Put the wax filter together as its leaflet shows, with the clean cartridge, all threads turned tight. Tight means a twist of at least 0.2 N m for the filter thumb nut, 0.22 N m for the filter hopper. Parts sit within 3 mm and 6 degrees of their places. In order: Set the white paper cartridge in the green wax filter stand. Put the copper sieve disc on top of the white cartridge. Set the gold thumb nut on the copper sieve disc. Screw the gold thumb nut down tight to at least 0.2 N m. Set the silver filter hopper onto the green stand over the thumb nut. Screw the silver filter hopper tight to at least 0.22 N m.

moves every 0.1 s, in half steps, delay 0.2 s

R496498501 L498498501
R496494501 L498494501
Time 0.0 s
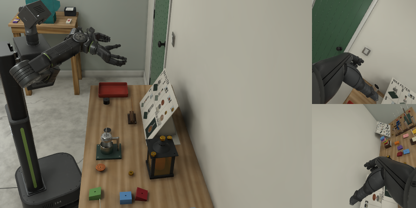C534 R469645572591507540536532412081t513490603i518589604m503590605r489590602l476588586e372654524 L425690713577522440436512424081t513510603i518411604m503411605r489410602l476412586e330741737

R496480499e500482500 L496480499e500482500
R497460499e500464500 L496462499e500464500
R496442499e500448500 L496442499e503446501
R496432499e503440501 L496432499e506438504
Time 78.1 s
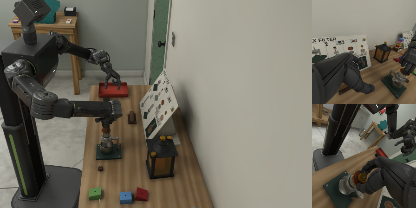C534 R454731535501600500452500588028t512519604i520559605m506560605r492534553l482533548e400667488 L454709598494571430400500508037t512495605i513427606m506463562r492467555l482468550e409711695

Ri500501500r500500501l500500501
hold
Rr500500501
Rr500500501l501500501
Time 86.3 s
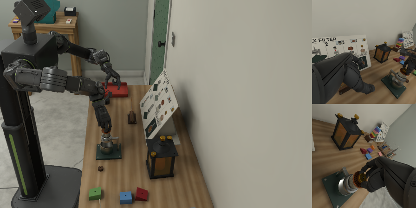C534 R453731536500600501548501412011t503529602i520553605m502552604r492534548l482535543e409646501 L454709598494571430400500508037t512495605i513427606m506463562r492467555l482468550e409711695

R504496507500526500500t511529485i496484494r499501499
R507496508
hold
Rt514523489m498488494
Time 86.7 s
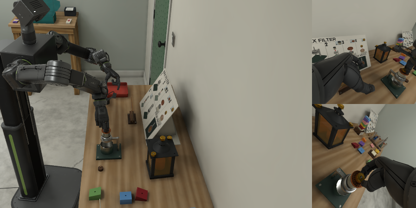C534 R452731535500600500528500404005t503534601i519553605m507550604r491535547l482535543e412642508 L454709598494571430400500508037t512495605i513427606m506463562r492467555l482468550e409711695

hold
Rt514521490i498485494
R505490509t513512496i499490497m499493497r500500501l500500501e499488511
R505486509t510496502i500500499m499503500r500499503l501498503e498480513
R505482509t510484504i500507500m500509501r501498507l501498504e496478512
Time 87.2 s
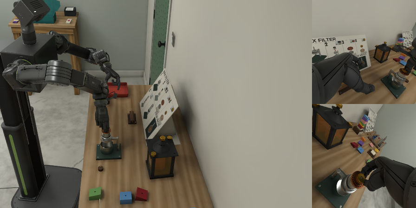C534 R453731535500600500526500404002t501537600i519552605m506550603r491536547l482535543e412642509 L454709598494571430400500508037t512495605i513427606m506463562r492467555l482468550e409711695

R504480507t511483504i500508500m500510501r500499505l500499503
R502482506t512485503i500507501m500508501l500500502
R499488503t508493501i500503501m499503501r500500502
Rt502499500i500500501l500500501
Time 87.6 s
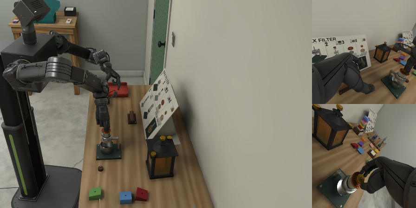C534 R453729536500600500527500404022t507523604i520558605m506558605r492534552l482533547e412639511 L454709598494571430400500508037t512495605i513427606m506463562r492467555l482468550e409711695

Ri500499500r500500502l500500501
R497496499l500500501
Rt499501500r500500501l501500501
R498502501500496500500l501500501
